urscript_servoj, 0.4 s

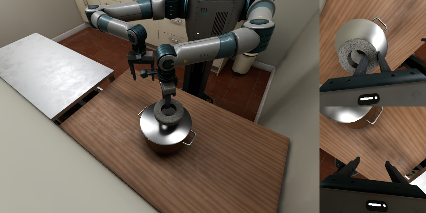R joints 88 72 -87 134 -89 92 -123, 426 -362 1002, 0 0 -100, 8 -100 0, 100. L joints 97 -13 -97 59 102 -87 3, 614 -205 1027, -3 0 -100, -93 -37 2, 35. Torso joints 742. Base. Camera 1054 -147 1586, -59 -12 -80, -16 99 -4
servoj([1.5400, 1.2615, -1.5128, 2.3346, -1.5614, 1.6001, -2.1480]) # right
rq_move(57) # right
servoj([1.6945, -0.2348, -1.6879, 1.0218, 1.7717, -1.5112, 0.0484]) # left
rq_move(185) # left
set_torso([0.742])
set_base([0.000, 0.000, 0.0000])

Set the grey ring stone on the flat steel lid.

servoj([1.5425, 1.2610, -1.5113, 2.3354, -1.5574, 1.6033, -2.1467]) # right
servoj([1.6939, -0.2723, -1.6985, 0.9761, 1.7550, -1.5009, 0.0116]) # left
rq_move(255) # left
set_base([0.000, 0.000, -0.0001])
